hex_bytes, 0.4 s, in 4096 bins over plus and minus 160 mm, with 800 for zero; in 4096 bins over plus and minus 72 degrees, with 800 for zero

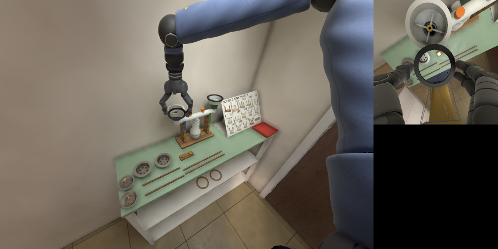R -52 360 566, -1 100 0, 100 1 -7, 96, tips 0 -63 177, 15 55 178, -15 56 178. Base. Head -8 38. Camera 717, 0 62 79, 100 0 0

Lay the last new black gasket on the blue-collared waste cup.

B867217AD8077FD6D1635800800800800800800800800800800800800800800
